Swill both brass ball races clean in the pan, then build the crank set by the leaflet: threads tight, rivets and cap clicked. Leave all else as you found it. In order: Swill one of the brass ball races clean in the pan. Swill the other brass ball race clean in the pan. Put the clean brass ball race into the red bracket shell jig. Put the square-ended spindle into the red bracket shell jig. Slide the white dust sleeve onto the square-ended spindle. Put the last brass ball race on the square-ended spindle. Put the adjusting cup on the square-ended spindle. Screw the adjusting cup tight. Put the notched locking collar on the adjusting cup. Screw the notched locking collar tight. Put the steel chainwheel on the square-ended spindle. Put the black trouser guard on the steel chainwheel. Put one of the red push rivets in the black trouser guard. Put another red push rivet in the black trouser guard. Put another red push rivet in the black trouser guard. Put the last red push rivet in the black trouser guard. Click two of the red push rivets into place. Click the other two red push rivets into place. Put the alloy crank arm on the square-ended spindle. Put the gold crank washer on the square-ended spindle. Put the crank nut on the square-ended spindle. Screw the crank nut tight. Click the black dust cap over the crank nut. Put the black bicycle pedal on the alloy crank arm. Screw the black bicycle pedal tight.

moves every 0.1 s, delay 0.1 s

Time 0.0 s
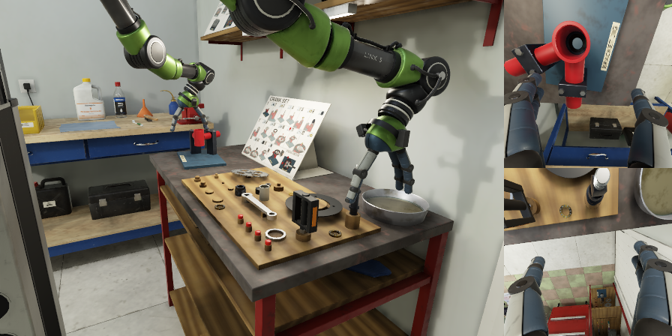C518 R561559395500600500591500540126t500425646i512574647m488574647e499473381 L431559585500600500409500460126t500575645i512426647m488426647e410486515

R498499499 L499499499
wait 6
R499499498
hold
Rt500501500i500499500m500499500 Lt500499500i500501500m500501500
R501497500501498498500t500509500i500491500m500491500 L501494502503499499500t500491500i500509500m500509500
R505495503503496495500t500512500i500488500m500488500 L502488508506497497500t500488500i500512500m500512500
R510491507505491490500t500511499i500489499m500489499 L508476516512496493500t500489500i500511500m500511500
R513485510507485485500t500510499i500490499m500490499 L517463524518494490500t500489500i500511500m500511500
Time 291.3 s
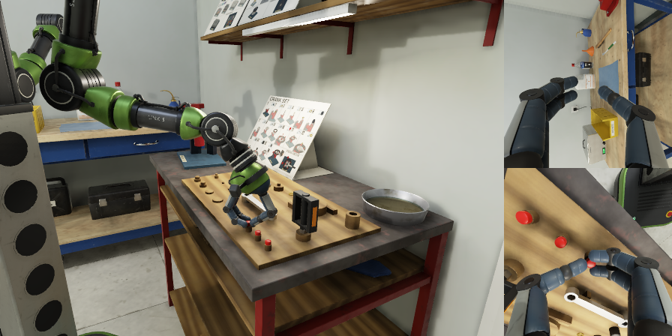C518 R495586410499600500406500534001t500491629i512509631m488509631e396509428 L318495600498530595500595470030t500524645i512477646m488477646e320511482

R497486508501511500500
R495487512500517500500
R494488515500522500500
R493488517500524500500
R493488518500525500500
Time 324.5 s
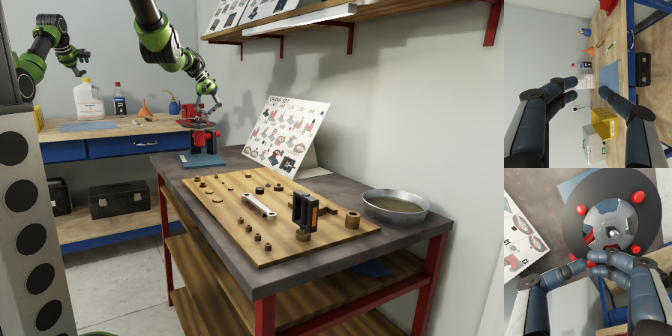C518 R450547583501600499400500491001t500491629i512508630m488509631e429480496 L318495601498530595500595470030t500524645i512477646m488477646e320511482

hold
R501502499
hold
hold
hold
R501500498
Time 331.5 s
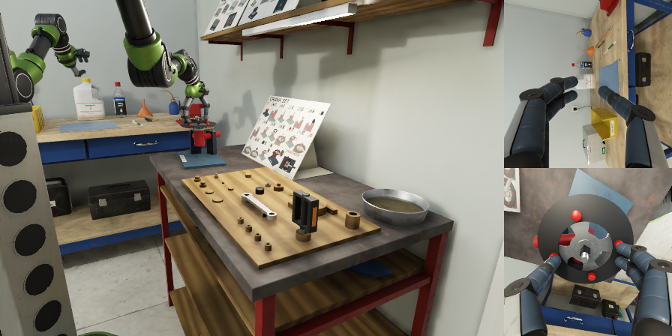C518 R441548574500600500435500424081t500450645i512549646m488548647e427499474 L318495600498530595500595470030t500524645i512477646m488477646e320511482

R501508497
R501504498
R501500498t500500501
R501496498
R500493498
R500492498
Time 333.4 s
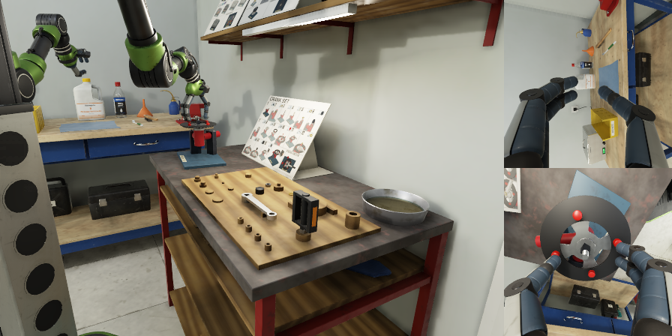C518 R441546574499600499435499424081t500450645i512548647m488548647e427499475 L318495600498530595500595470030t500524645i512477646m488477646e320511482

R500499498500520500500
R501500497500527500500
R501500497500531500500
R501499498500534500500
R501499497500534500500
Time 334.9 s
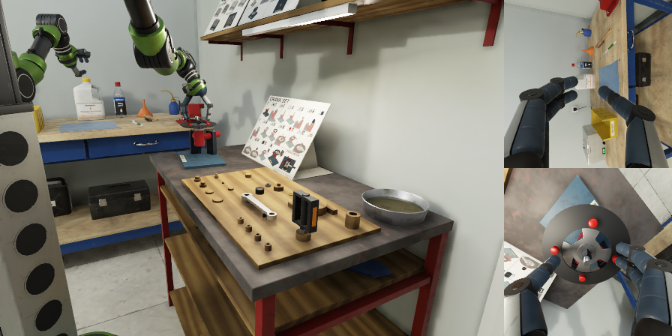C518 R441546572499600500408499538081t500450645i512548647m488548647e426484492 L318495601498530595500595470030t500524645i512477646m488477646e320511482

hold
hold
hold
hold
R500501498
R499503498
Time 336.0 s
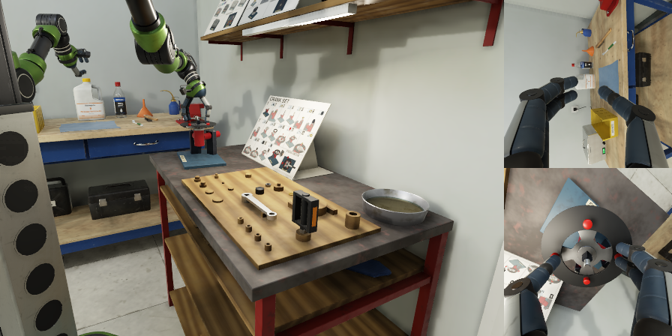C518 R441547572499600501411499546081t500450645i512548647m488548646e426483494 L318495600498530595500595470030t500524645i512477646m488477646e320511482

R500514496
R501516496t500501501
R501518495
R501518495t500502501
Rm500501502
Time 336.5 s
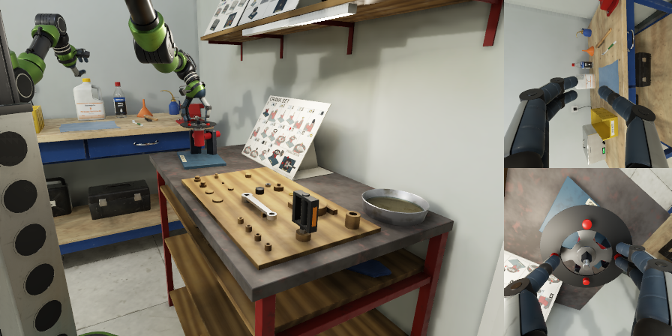C518 R441548572500600502412499547082t500449645i512548647m488548645e426482494 L317495600498530595500595470030t500524645i512477646m488477646e320511482

hold
Rt500503501
Rt500503502
hold
R501515495
R501511496m500502503
R501507497t500504501
R501503498
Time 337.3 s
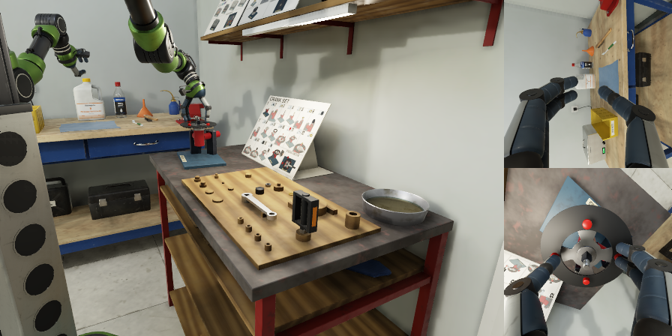C518 R441548572500600502412499547081t500450646i512548647m488548647e426482494 L318495600498530595500595470030t500524645i512477646m488477646e320511482

R501499498
R500495498
R500493498t500502500m500501500
Rt500501500m500501499
Rt500498499m500499498
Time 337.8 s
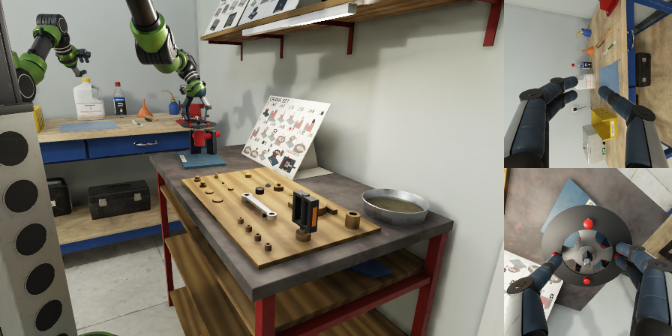C518 R441546572499600500412499547079t500453646i512548647m488550648e426483493 L318495601498530595500595470030t500524645i512477646m488477646e320511482

hold
hold
hold
R503492496500498500500
R505485491500496500500
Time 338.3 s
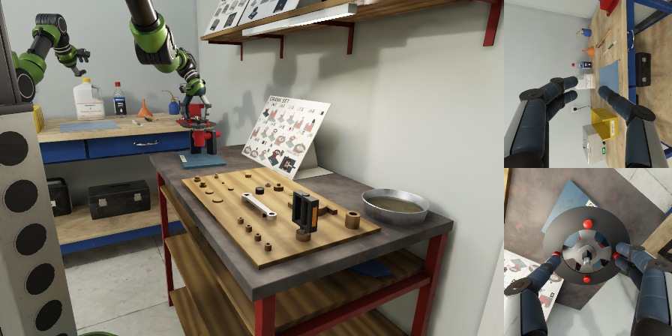C518 R441546572499600500411499546080t500451646i512548647m488548647e426483493 L318495600498530595500595470030t500524645i512477646m488477646e320511482

R509483481500490500500
R513487470500485500500t500504500i500496500m500496500
R519495456500484500500t500512490i500488490m500488490
R525501446500487500500t500512488i500488489m500488489
R528507439500491500500t500512486i500488486m500487486
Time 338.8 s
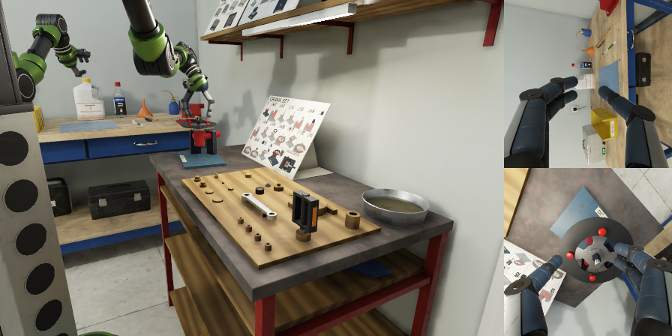C518 R445541562499600501405499532063t500459641i512539642m488539642e427496479 L318495600498530595500595470030t500524645i512477646m488477646e320511482

R530510436500494500500t500505496i500500499m500500499
R529513436500495500500t500503499i500498499m500499499
R529515436t500503497i500496496m500497496
R529517437499497499500i500496495m500496495
R529518437499497499500i500497497m500497497
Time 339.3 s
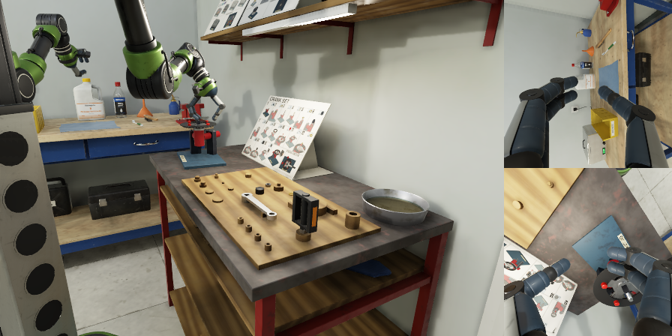C518 R457545537498600501403498524045t500468631i512531632m488531632e430509454 L318495600498530595500595470030t500524645i512477646m488477646e320511482

R529519438499497499500t500502499i500498499m500498499
R528520438500497500500t500501500
R528521438500497500500
R528522438500497499500
R528522439500497499500
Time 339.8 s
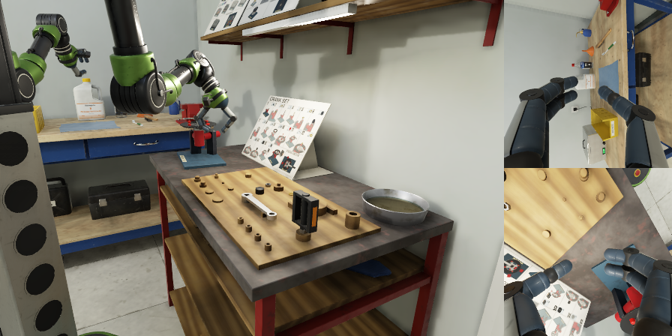C518 R468554512498600501402498520041t500470629i512529631m488529631e428513431 L318495600498530595500595470030t500524645i512477646m488477646e320511482

R527523439500497499500
R527523439500497499500
R527524439500497499500
R527525440
R527526440499497499500
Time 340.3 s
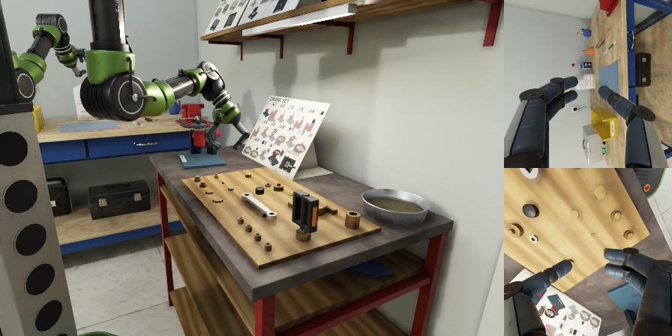C518 R479563487499600501401499515041t500470629i512529631m488529631e419513413 L318495600498530595500595470030t500524645i512477646m488477646e320511482

R527528441
R526529441499497499500
R525531443500497499500
R524532447500495499500
R519530458500495499500
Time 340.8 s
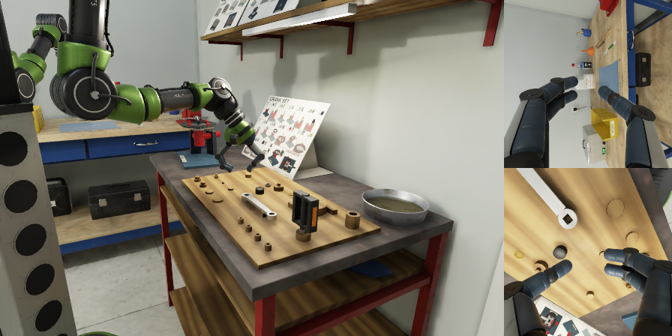C518 R490575464499600500401499511041t500470629i512528631m488529631e407511409 L318495600498530595500595470030t500524645i512477646m488477646e320511482

R513526470500495499500
R507517484
hold
R501503497
hold
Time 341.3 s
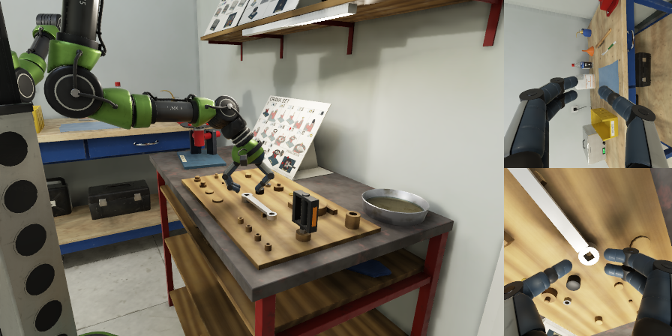C518 R494583454499600500400499506041t500470629i512528631m488529631e404510411 L318495600498530595500595470030t500524645i512477646m488477646e320511482

hold
hold
R499505499
R499510500500499499500
R499515500
R499515499
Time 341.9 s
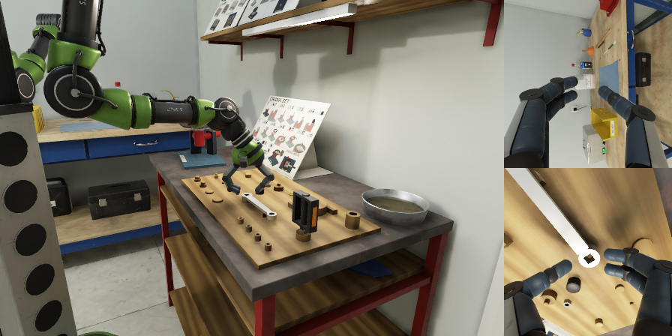C518 R494585454500600500400500506041t500470629i512528631m488529631e404510411 L318495600498530595500595470030t500524645i512477646m488477646e320511482

R500511499
hold
hold
Rt500504500i500496500m500496500
Rt500505500i500495500m500495500
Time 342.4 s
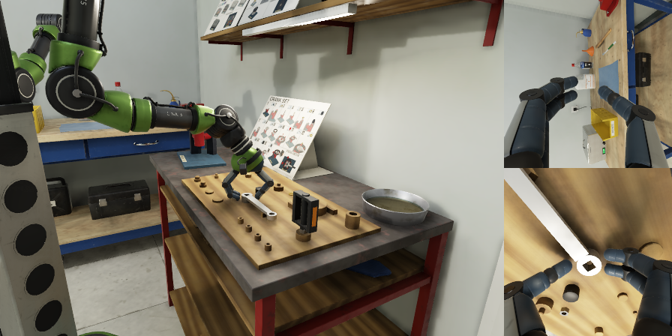C518 R494589454500600500400500505041t500470629i512528631m488529631e405511411 L318495600498530595500595470030t500524645i512477646m488477646e320511482

Rt500505500i500495500m500495500
Rt500505500i500495500m500495500
Rt500505500i500495500m500495500
Rt500505500i500495500m500495500
Rt500502500i500495500m500495500
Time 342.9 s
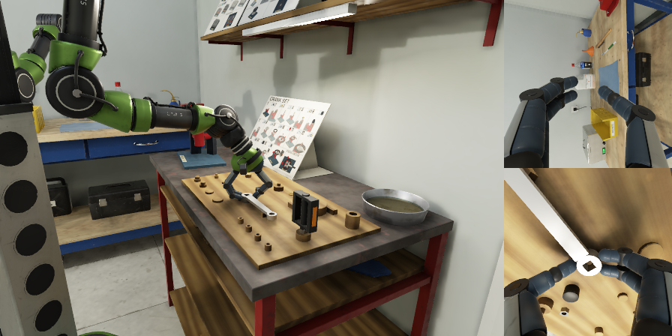C518 R494589454500600500400500505025t500479630i512521631m488521631e405511411 L318495600498530595500595470030t500524645i512477646m488477646e320511482

Rt500502498i500498499m500498499
Rt500508495i500495497m500495497
Rt500513492i500492495m500492495
Rt500514492i500490495m500490495
Rt500513494
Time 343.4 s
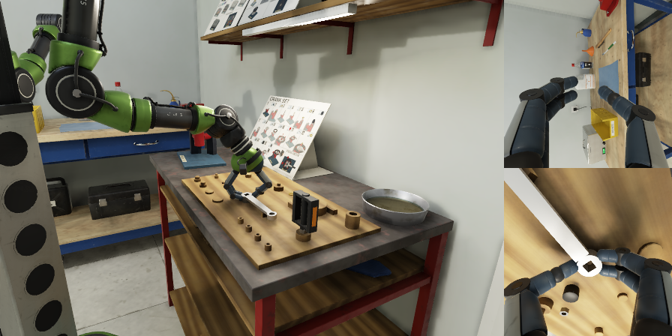C518 R493589454500600500400500505022t500481627i512520631m488521630e405511411 L318495600498530595500595470030t500524645i512477646m488477646e320511482

Rt500511495
Rm500489495
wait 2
R500496499
R500491500
R498485502500501500500
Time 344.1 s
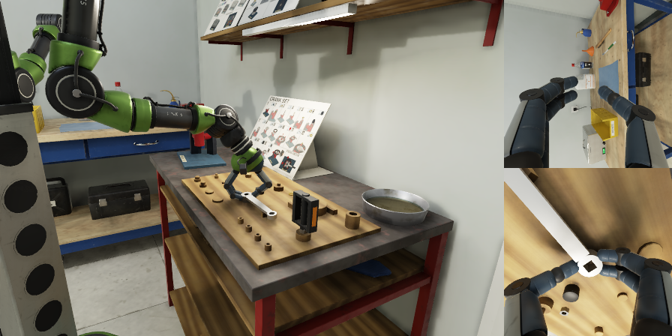C518 R494588454500600500400500505022t500481627i512520631m488521630e405511411 L318495600498530595500595470030t500524645i512477646m488477646e320511482

R496480508500503500500
R490474521499504501500
R484468536499505501500
R478466549499504502500
R474466557499504502500t500511496i500489494
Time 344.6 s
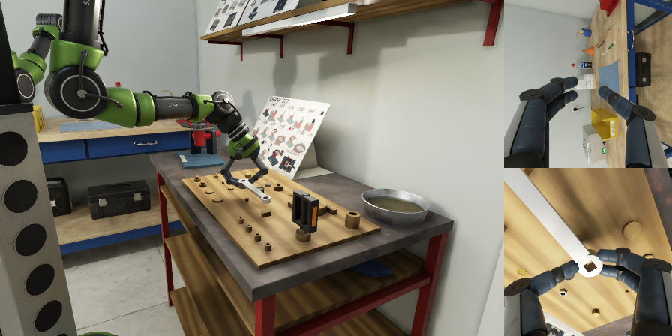C518 R489577464500600499401500510022t500481627i512520631m488521630e409511409 L318495600498530595500595470030t500524645i512477646m488477646e320511482

R472468560499504502500
R472469562499503502500
R471471563500503503500
R471472563500503503500
R471473563500503503500
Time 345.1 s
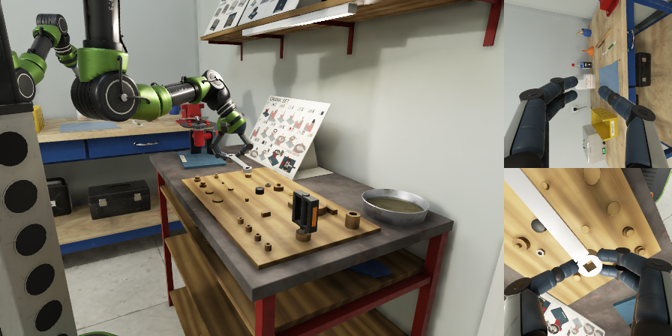C518 R479565489497600498401498515022t500481628i512520631m488521630e422513417 L318495600498530595500595470030t500524645i512477646m488477646e320511482

R471473564499503503500
R471474564499503503500
R471474564499504503500
R470475564
R470475564500503503500
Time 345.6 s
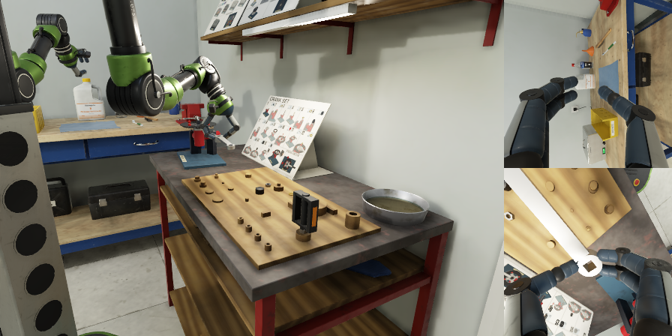C518 R467555516494600497402495520022t500481628i512520631m488521630e430512439 L318495600498530595500595470030t500524645i512477646m488477646e320511482

R470476564500503503500
R471477564500504503500
R471478564499504502500
R471479564499503502500
R470480565500503502500
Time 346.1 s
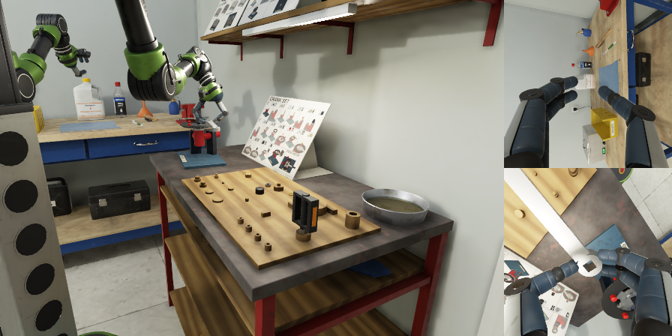C518 R456546542491600497403492525022t500481628i512520631m488521630e431504464 L318495600498530595500595470030t500524645i512477646m488477646e320511482

R470481565500504502500
R471484563500504502500
R473488559500504502500
R478496547500503502500
R484502533
